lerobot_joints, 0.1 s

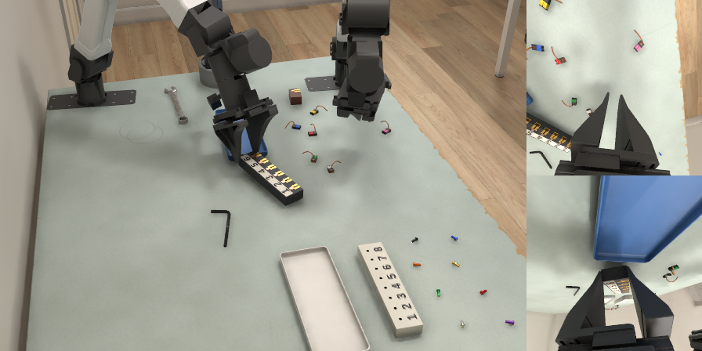R joints 48 25 99 26 100 15, 376 29 27, 46 26 -85, -50 86 -1, 40. L joints 10 20 92 74 92 -16, 353 267 80, -9 5 -100, 44 90 1, 17. Camera 1439 -38 731, -81 8 -58, 11 99 -2
{"right_j1.pos": 48.4, "right_j2.pos": 24.8, "right_j3.pos": 99.0, "right_j4.pos": 25.5, "right_j5.pos": 99.8, "right_j6.pos": 15.3, "right_grip.pos": 53, "left_j1.pos": 9.9, "left_j2.pos": 19.9, "left_j3.pos": 91.7, "left_j4.pos": 73.8, "left_j5.pos": 91.9, "left_j6.pos": -15.8, "left_grip.pos": 23}

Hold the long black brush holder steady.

{"right_j1.pos": 50.7, "right_j2.pos": 20.1, "right_j3.pos": 101.5, "right_j4.pos": 29.6, "right_j5.pos": 105.8, "right_j6.pos": 26.0, "right_grip.pos": 47, "left_j1.pos": 9.2, "left_j2.pos": 14.6, "left_j3.pos": 103.4, "left_j4.pos": 68.3, "left_j5.pos": 93.4, "left_j6.pos": -29.9, "left_grip.pos": 23}
